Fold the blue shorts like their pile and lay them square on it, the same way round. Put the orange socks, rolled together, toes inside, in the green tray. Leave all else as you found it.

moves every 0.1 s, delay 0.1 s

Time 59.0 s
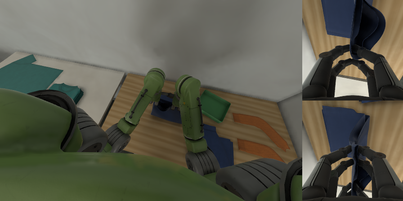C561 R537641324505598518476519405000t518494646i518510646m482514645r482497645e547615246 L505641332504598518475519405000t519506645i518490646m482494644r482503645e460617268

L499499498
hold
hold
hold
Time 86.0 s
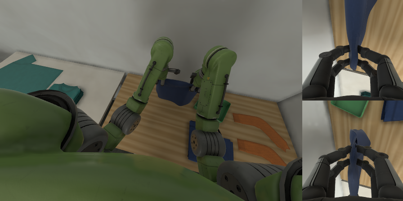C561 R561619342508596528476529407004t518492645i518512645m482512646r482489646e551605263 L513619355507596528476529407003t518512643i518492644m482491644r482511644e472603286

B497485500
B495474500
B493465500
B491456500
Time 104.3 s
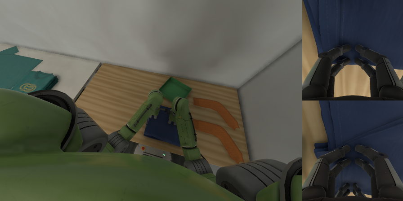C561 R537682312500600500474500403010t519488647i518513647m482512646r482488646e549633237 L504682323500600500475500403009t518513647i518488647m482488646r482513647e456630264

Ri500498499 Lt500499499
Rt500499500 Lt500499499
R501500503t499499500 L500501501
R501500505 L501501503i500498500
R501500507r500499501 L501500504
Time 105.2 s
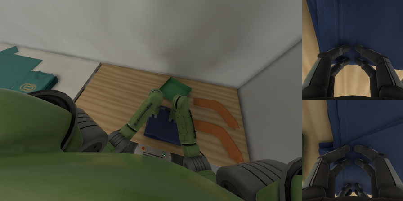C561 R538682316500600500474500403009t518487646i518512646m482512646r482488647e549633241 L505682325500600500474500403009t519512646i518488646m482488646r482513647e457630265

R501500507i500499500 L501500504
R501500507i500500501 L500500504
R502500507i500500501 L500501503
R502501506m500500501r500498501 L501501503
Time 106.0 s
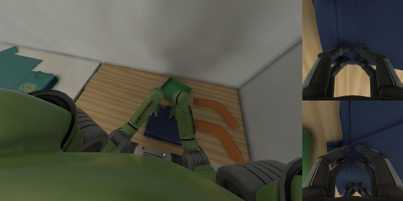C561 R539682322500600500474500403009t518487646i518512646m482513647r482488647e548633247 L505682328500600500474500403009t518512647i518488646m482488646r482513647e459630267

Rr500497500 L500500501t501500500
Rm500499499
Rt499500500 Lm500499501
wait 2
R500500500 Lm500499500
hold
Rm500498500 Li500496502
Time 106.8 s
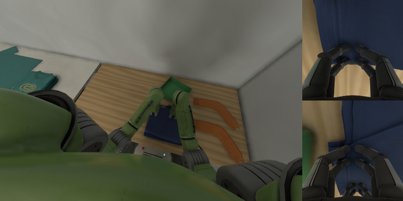C561 R539682322500600500474500403009t518487646i518512646m482513647r482487646e548633247 L505682328500600500474500403009t519512647i518487647m482488647r482513647e459630267

Rr500499501
hold
Lt499501499m500498500
Ri500501500
hold
Li500497501
Rr500499500 Lm500499501
Ri500500501 Lt500499500i500504499m500503499r500496498
Lt500496499i500510497m500508497r500491497
Lt500493498i500512495m500511495r500488495
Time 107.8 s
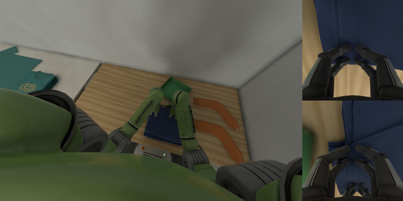C561 R539682322500600500474500403010t518487646i518513647m482512647r482487646e548633247 L505682328500600500475500403007t518512646i518489646m482488646r482511646e459630267

Rt501500500 Li500509496m500508497r500491497
Rm500500499r500499501 Lt500498499i500503499m500503499r500497499
Lt501500500i500500501m500501500r500499500
Lt500501501i500499501m500500501r500500501
Rt499500500 Lt500501501i500498501m500499501r500501501
R500497499 L500497499t500501501i500498501m500499501r500501501
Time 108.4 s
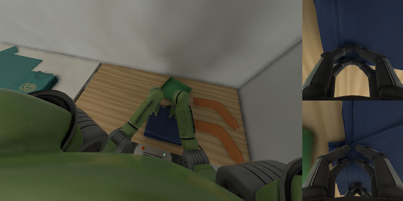C561 R539682322500600500474500403010t519487646i518513647m482512646r482488647e548633247 L505683328500600500474500403000t518510646i518495645m482492645r482507645e459630267

R500493499 L500493499
R500489499m500500501 L500488499
R499485499 L500485499
R500483499r500500499 L499483499t500502501i500494501m500496501r500505501
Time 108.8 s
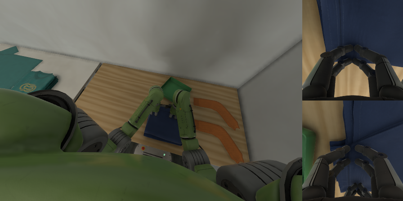C561 R539678322500600500474500403010t518487646i518513647m482513647r482487647e548631247 L505678328500600500474500403001t518510646i518494646m482491646r482507646e459628267

R502482499 L498481499
R509481500 L492479499i500495501
R519480500 L485478498t500501500r500502500
R528483499 L479480498
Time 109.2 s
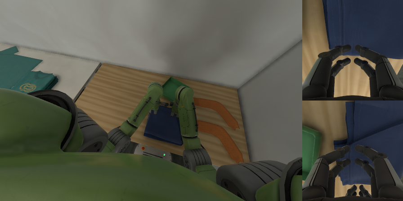C561 R543670322500600500474500403010t518487646i518513647m482513647r482487646e549628248 L502670328500600500474500403008t518512647i518488647m482488646r482512647e458625266

R533487499 L475484498
R534491498 L473488498
R533494498 L473491498
R531497497 L473494498
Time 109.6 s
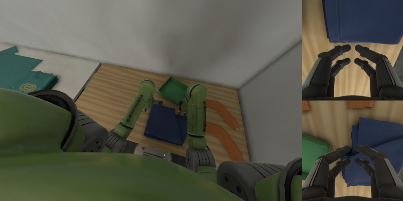C561 R558666322499600500474500403010t518487646i518513647m482513647r482487646e551625248 L491664327501600500475501403009t518513647i518488647m482488647r482512647e455622262

R531498497 L474496497
R528498496 L477497497
R523498497 L480498498
R514499498 L487500499
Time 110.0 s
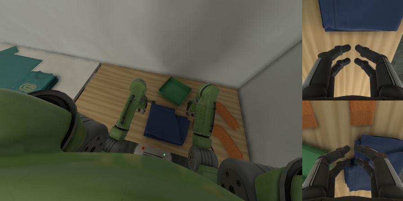C561 R570665321499600500474500403010t518487646i518513647m482513647r482487646e553624249 L481663327500600500474500403009t518513647i518488647m482488647r482512647e453622258

L495500499
R501500499 L499500499
hold
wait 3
R499499498
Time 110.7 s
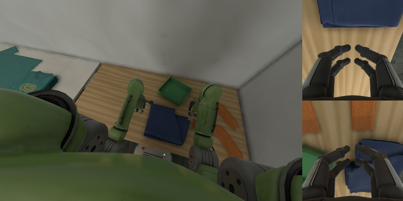C561 R571665321500600500474500403010t518487646i518513647m482513647r482487646e553624249 L480663327500600500474500403009t518513647i518488647m482488647r482512647e453622258

hold
hold
R491499501 L504499491
R481499503 L510499484
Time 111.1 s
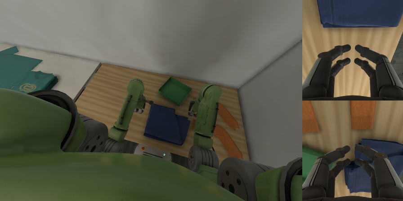C561 R570665321500600500474500403010t518487646i518513647m482513647r482487646e552624249 L480663325500600500474500403009t518513647i518488647m482488647r482512647e452622257

R475499503 L513500479
R472499502 L513501477
R470499500 L514502475
R470499499 L515502474
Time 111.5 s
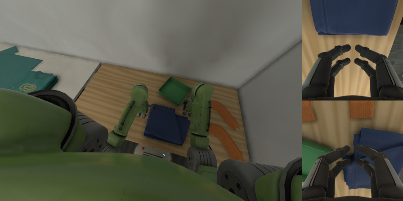C561 R558665322500600500474500403010t518487646i518513647m482513647r482487646e551624249 L486663316500600501474501403009t518513647i518488647m482488647r482512647e449621252

R471500495 L516502473
R473500492 L515503473
R479500487 L514503475
R486499483e499497484 L511504477
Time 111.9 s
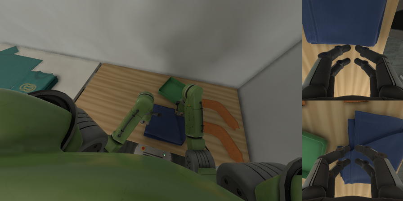C561 R547665319501600500474501403010t518487646i518513647m482513647r482487646e549625245 L493664305500600501475501403009t518513647i518488647m482488647r482512647e443619249

R490501473e500496474 L509505479e490502498
R492503462 L508506480e491506499
R492506452 L507507481
R492507447 L506508482
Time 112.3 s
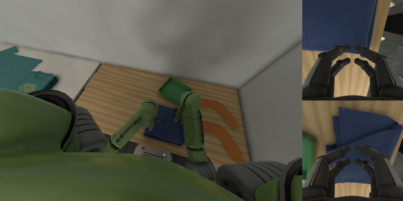C561 R543666304500600501474501403010t518487646i518513647m482512647r482487646e550625230 L496667297500600501475500403009t518513647i518488647m482488647r482512647e439620248

R493509447 L505510485
R494510450 L504511487
R496510460 L503511491
R498511472 L502511494
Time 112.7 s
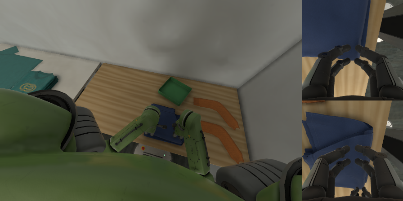C561 R541670284500600501474501403010t518487646i518513647m482512647r482487646e554625210 L498671292500600501475500403009t518513647i518488647m482488647r482512647e436621249

R500514482 L502513497
R502515490 L501514498
R502514494 L500514499
R501513495 L500512499
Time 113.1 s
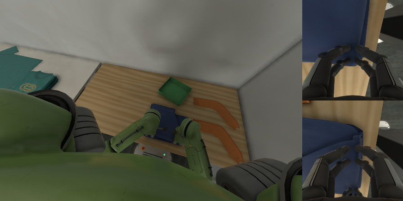C561 R541676278500600500474500403010t518487646i518513647m482513647r482487646e556626204 L499677291500600500475500403009t518512647i518488647m482488647r482512647e435623249

R500512496 L500510498
R499510497 L500508498
R499509497 L500507499
R499508497 L499507499
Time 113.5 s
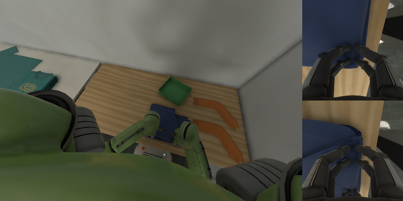C561 R541681277500600500474500403010t518487646i518513647m482512647r482487646e557627202 L499681290500600500474500403008t518512647i518488646m482488647r482512646e434624249

R499506498i500500499 L499507499i500499500r500501500
R500505498 L499506499
R500504499m500501500r500501500 L499505499
R500504500 L498505499r500502501
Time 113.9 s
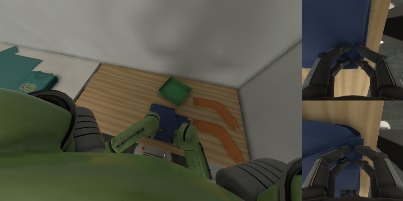C561 R541682277500600501474501403009t518487646i518512646m482511646r482486646e557627201 L499682290500600500474501403009t518513647i518488646m482487647r482511646e434624249

Rt501500500
Rm500502501 Lr500503502e501507500
R500503499i500500501r500501501 Lm500501500
Rt500500501m500503501
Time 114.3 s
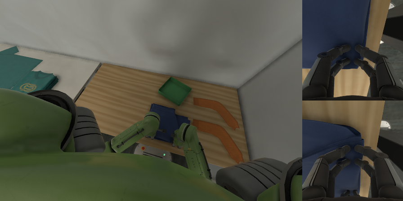C561 R541683277500600501474501403009t519488646i518512646m482512646r482487646e557627202 L499682290501600500474501403009t518513647i518487646m482487647r482511646e434625249

Rr500502501 Li500499501r500504502
Ri500501501
hold
Lt501500500
Rt500499500m500503501r500501499 Lm500502500r500505503
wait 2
R500501499 L499502500
R500498499m500503502 L499499500
R500494500i500501500 L499496500499500501500
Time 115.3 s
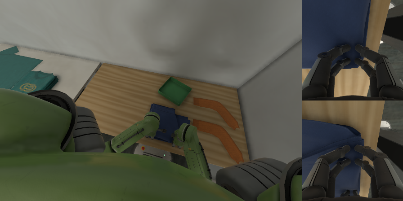C561 R541682276500600501474501403009t519487647i518512647m482513646r482487647e557627201 L499682290500600500474500403009t519513647i518487647m482488647r482513647e434625249

R500489500499500499500t500499500 L499491500t499500500r500503501
R500486500 L499487500r500502500e502498500
R500485501499499500500t500501500m500499500r500499500 L500485501m500499500r500499499e502500501
R500484502t500501500i500499500m500498499e498497503 L500484502i500501499r500497498e503497501
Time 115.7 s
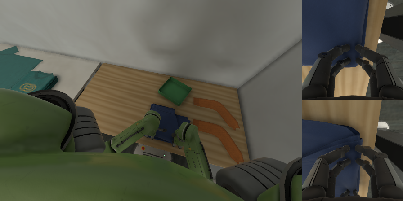C561 R541678276501600500475500403011t519487647i518513647m482515648r482488646e557626202 L499678290499600500474499403010t518513647i518487647m482489647r482516648e435624249

R501483504 L500483503
R501481506 L498482505
R500480508 L498481507
R500482508 L498482507
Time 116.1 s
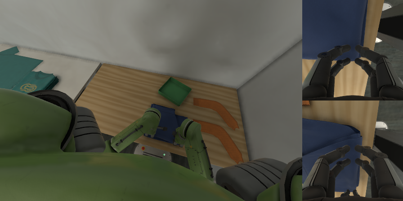C561 R541671278500600499475500403009t519488647i518512647m482513647r482487646e556625206 L498671291500600500474500403009t518513647i518488646m482488647r482513647e436622249

R500485507 L499485506
R500491504 L499491504
hold
L500499500
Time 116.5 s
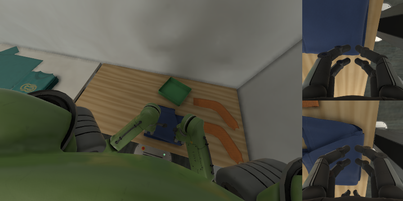C561 R541665281500600499475499403009t519488647i518512647m482513647r482487646e555623208 L498666293499600499474499403009t518513647i518488646m482488647r482513647e438621249

hold
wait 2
R500500501
R501500501
hold
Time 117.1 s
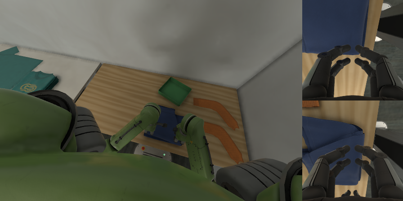C561 R541665281500600499475499403009t519488647i518512647m482513647r482487646e555623208 L498666293499600500474499403009t518513647i518488646m482488647r482513647e438620249

hold
hold
B500498498
B500491490
B501479478
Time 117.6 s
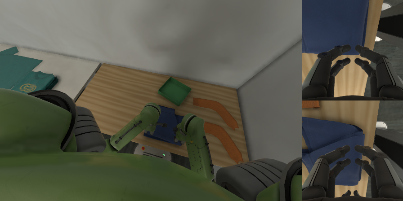C561 R542665281501600499475499403009t519488647i518512647m482513647r482487646e556623208 L498666293500600499474499403009t518513647i518488646m482488647r482513647e439620249

B501466464
B501456453
B500448445
R503501499 B500443440
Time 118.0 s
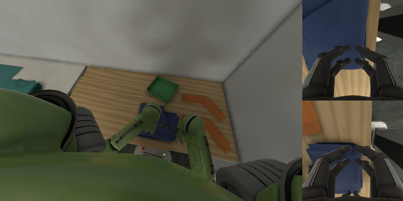C561 R542665280500600499475499403009t519488647i518512647m482513647r482487646e555623207 L499666293500600499474499403009t518513647i518488646m482488647r482513647e439620249

B500441437
B500442438
B500447442
B500453449
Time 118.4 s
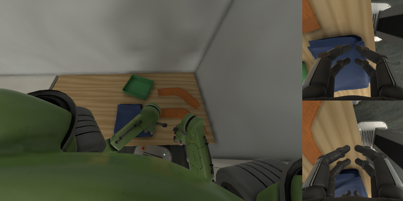C561 R541666281500600499475499403009t519488647i518512647m482513647r482487646e553623208 L497666293499600499474499403009t518513647i518488646m482488647r482513647e437620249

B501462459
B501473471
B500486484
hold
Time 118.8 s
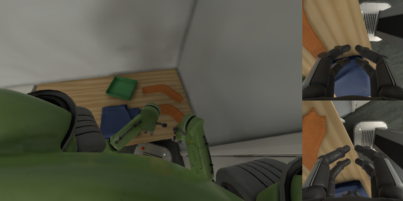C561 R540666281500600499475499403009t519488647i518512647m482513647r482487646e552623209 L496665294499600500474499403009t518513647i518488646m482488647r482513647e435620249

hold
hold
hold
hold
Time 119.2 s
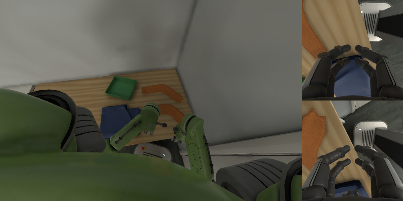C561 R542665281501600499475499403009t519488647i518512647m482513647r482487646e556623208 L498666293500600500474499403009t518513647i518488646m482488647r482513647e439620249

hold
hold
hold
hold
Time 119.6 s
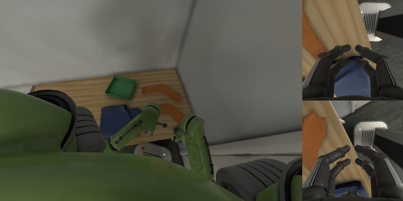C561 R541666281500600499475499403009t519488647i518512647m482513647r482487646e554623209 L497666293499600500474499403009t518513647i518488646m482488647r482513647e437620249

R499500505500503500500t500497500i500503500m500502500r500498500 L498500506500502500500t500503500i500497500m500497500r500502500
R500500509500507500500t500492500i500508500m500507500r500492500 L498500511500504500500t500509500i500491500m500491500r500508500
R501500512500510500500t500487500i500513500m500513500r500487500 L498500515500505500500t500514500i500486500m500486500r500513500
R501500514500510500500t500485500i500516500m500515500r500485500 L497500517500506500500t500514500i500484500m500485500r500515500
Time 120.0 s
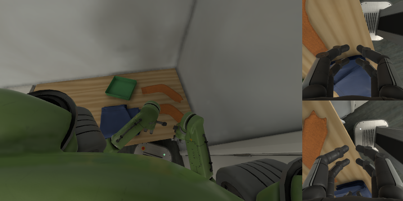C561 R541666284500600499467499406023t519480647i518519647m482519647r482481646e554624212 L497666297499600499470499405024t518521647i518481646m482480647r482519647e440621250

R501500515500511500500r500489500 L497500519500506500500
R500500516501513499500 L496500520500507500500
R500500518501514499500r500497500 L496501521501508500500
R501500519501514500500 L496501523501508500500
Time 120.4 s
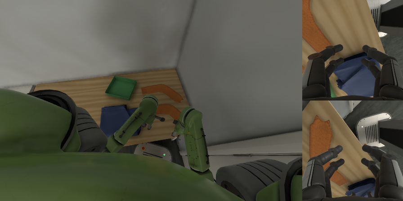C561 R542666291501600500450500413045t519470647i518530647m482530647r482470647e552626219 L496666306500600500460499408044t518530647i518469646m482470647r482530647e445623252

R502500520500516500500 L495501525500508500500
R502501521500517500500e497501520 L495501526500509500500
R502501522501518500500e497498520 L495501527501510500500
R503501523501518499500e497498520 L495501527501510500500
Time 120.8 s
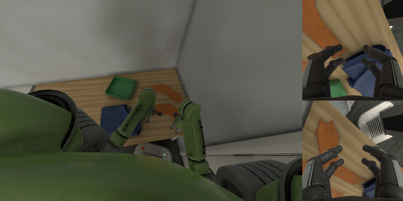C561 R542666300501600500430500428045t519470647i518531647m482530647r482470647e550627227 L493666317500600499448499415045t518530647i518469646m482470647r482530647e451625257

R503501523501517499500e497499520 L495501527500510500500e511500515
R503501522501517500500e498500520 L496501527500510500500e510497516
R503502521501518500500e498502520 L496501526501509500500e509500516
R504502522501518500500e498502521 L495502526501509500500e508503517
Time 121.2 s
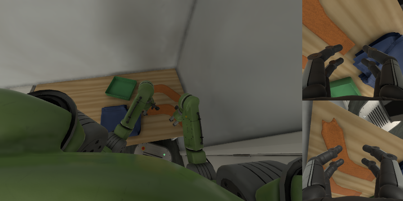C561 R544668310501600500414501449045t519470647i518531647m482530647r482470647e549627236 L491668329500600499436499423045t518530647i518469646m482470647r482530647e456625264

R504501522501518499500 L495502526501510499500
R504501522501518499500 L495501525501510499500
R504502521501518500500 L495502525501509500500
R504502521501518500500 L495502525501509500500
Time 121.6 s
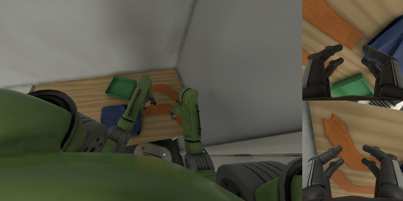C561 R546668320502600500403502474045t519470647i518531647m482530647r482470647e549628246 L489668340500600500426500433045t518530647i518469646m482470647r482530647e459626272

R504502521501517499500 L495502525500509500500
R505503520501517499500 L496503524500508500500
R506503520502518499500 L496504524501508500500
R506504521502518499500 L495504524501508500500
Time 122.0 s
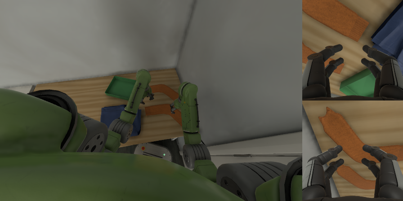C561 R548670329503600500400503500045t519470647i518531647m482530647r482470647e549629254 L487670351501600499418500443045t518530647i518469646m482470647r482530647e461626281

R506505521501517500500 L495504524501508500500
R507505521501518500500 L496505524501508500500
R507506521502518499500 L495506524501508500500
R507507520502517499500 L495507524501508500500
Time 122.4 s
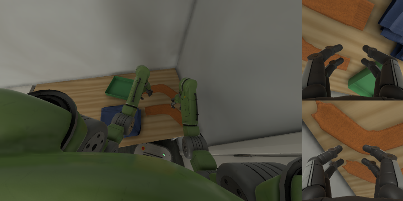C561 R551673338504600501404504527045t519470647i518531647m482530647r482470647e549630263 L485673362501600499412500453045t518530647i518469646m482470647r482530647e463626290

R508507520501517500500 L495507523501507500500
R508507520501517500500 L496507522501507500500
R508507519502516499500 L496507521501507500500
R507507517502515499500 L497507520501507500500
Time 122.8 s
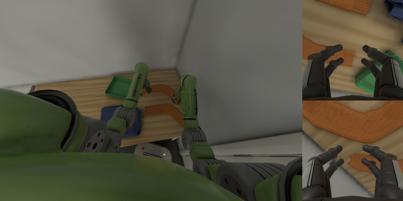C561 R554676347505600501413504550045t519470647i518531647m482530647r482470647e550630271 L483676372500600500407500463045t518530647i518469646m482470647r482530647e464626298

R507506515501514499500 L497506517500506500500
R507506514501513500500 L497506515500506500500
R507505513501512500500 L497505514501505500500
R506505512501511500500 L497505513501505500500
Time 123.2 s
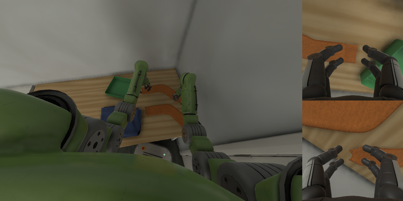C561 R557679354505600500425504566045t519470647i518531647m482530647r482470647e551629277 L482679379500600499404500471045t518530647i518469646m482470647r482530647e464624304

R505504510501510499500 L498504512501504500500
R504504508501508499500 L498503510501503500500
R502502504501505500500 L499501505501502500500
hold
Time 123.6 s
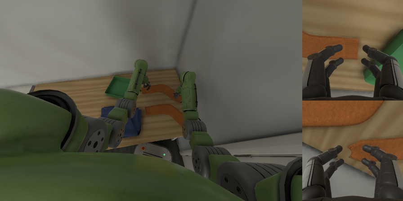C561 R559681357506600500433504574045t519470647i518531647m482530647r482470647e551627280 L481681383500600500403500476045t518530647i518469646m482470647r482530647e464623308

hold
hold
R500499499
hold
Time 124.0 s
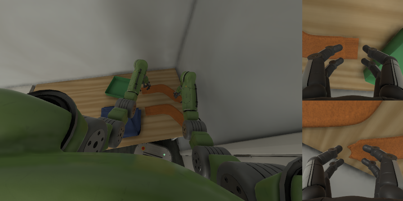C561 R559681358506600501433503575045t519470647i518531647m482530647r482470647e551628280 L481681384500600500403500476045t518530647i518469646m482470647r482530647e464623308

R501499499 L501500499
hold
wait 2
R502502500 L499502499
R504506501 L498506501
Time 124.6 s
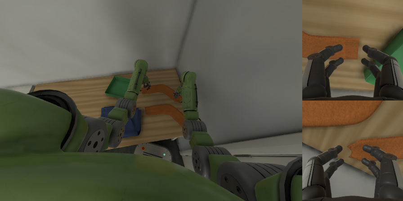C561 R559681358506600501433503574045t519470647i518531647m482530647r482470647e552628280 L481682384500600500403500476045t518530647i518469646m482470647r482530647e464623308

R505509502 L498510502
R506511503 L498512503
R506513502 L498513502
R506514502501499501500 L498513502
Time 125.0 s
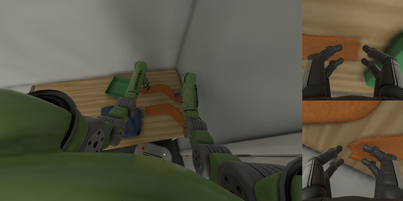C561 R562686359506600500433504575045t519470647i518531647m482530647r482470647e552628281 L481687385500600500403500476045t518530647i518469646m482470647r482530647e464623309

R504514501 L499513500500500501500
R503513500 L500511500
R503510500 L500509500
R502508500500500501500 L499508499
